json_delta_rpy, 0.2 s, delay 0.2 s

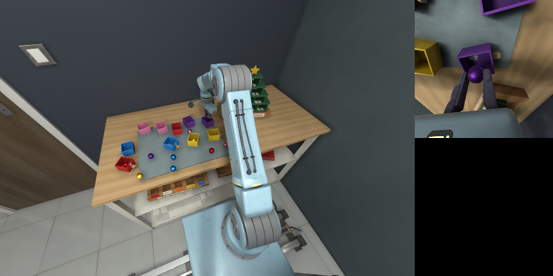R 660 -53 83, 0 0 -100, 97 24 0, 27. Base. Camera 14 160 626, 63 -21 -75, -32 -95 0

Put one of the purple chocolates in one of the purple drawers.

{"arm": {"position": {"x": 0.1, "y": -0.1, "z": -5.1}, "grip": 0.32}}
